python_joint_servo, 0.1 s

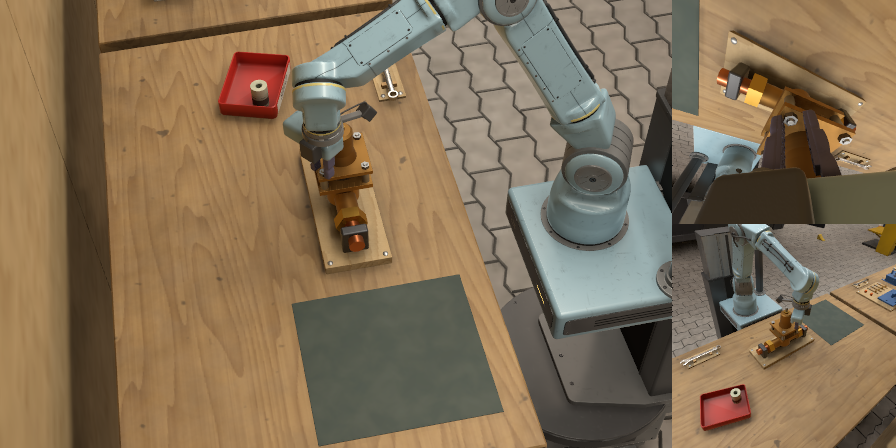R joints 27 25 36 94 -38 79 -48, 552 -13 153, -1 0 -100, 62 -79 -1, 20. Torso joints 426. Base. Camera 693 1209 1480, -8 -64 -77, -98 18 -5
arm.servo_j([0.469, 0.435, 0.620, 1.640, -0.656, 1.375, -0.842])
arm.gripper.move(0.020)
torso.move(0.426)
base.move(0.000, 0.000, 0.000)

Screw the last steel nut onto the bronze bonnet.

arm.servo_j([0.468, 0.429, 0.620, 1.641, -0.657, 1.376, -0.842])
arm.gripper.move(0.029)
